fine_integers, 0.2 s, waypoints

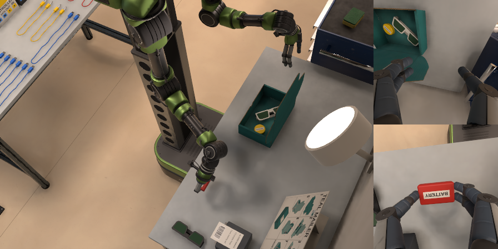R 339 -421 75, -16 0 -99, 1 100 0, 64, tips 0 -40 145, 12 41 146, -12 42 146. L 442 250 230, 23 -21 -95, 7 98 -20, 90, tips 0 54 146, 12 -53 146, -12 -53 147. Base. Camera 821 -954 1832, -34 37 -86, 85 51 -12
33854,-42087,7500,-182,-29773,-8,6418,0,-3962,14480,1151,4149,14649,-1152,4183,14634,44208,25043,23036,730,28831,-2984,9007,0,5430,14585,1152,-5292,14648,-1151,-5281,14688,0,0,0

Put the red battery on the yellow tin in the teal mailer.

33901,-42108,7754,-183,-29732,-33,4921,0,-1834,14125,1152,2406,14449,-1152,2583,14434,44232,25034,23021,729,28834,-2985,9058,0,5458,14581,1151,-5331,14645,-1152,-5362,14683,-5,-8,-4
